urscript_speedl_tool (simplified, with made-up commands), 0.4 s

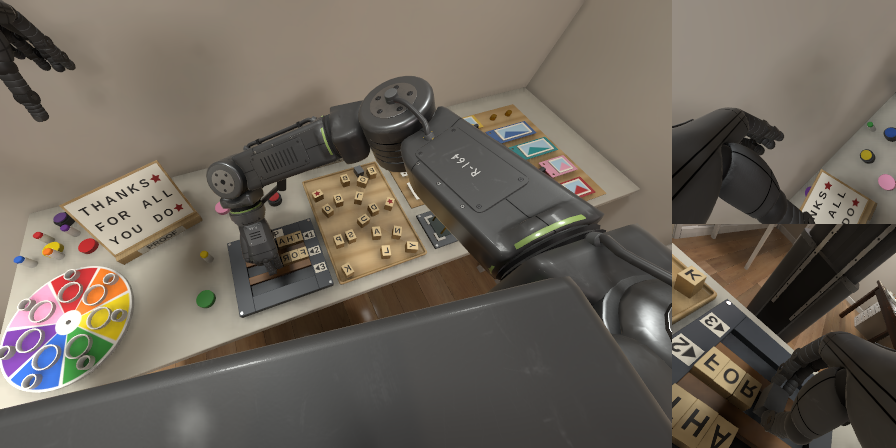R -136 537 207, 1 100 0, 33 0 -95, 22, tips 12 22 104, 20 56 105, 5 57 105, -8 36 47, -18 35 43. L -345 194 297, 0 100 0, 22 0 -98, 81, tips 13 10 103, 18 -89 104, 3 -90 105, -11 -90 102, -24 -88 86. Base. Head -13 61. Camera 587, 0 88 48, 100 0 0

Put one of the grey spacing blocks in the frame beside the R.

right: speedl(in_tool([0.006, -0.001, 0.023, 0.00, 0.00, 0.00]), a=5)
right: rq_move(234)
right: set_thumb([0.003, -0.003, 0.000])
right: set_index([0.000, 0.000, 0.000])
right: set_middle([0.000, 0.000, 0.000])
right: set_ring([0.000, 0.000, 0.000])
right: set_little([0.000, 0.000, 0.000])
left: speedl(in_tool([0.000, 0.000, 0.000, 0.00, 0.00, 0.00]), a=5)
left: rq_move(0)
left: set_thumb([0.000, 0.000, 0.000])
left: set_index([0.000, 0.000, 0.000])
left: set_middle([0.000, 0.000, 0.000])
left: set_ring([0.000, 0.000, 0.000])
left: set_little([0.000, 0.000, 0.000])
set_base([0.000, 0.000, 0.000])
set_head([0.00, 0.00])
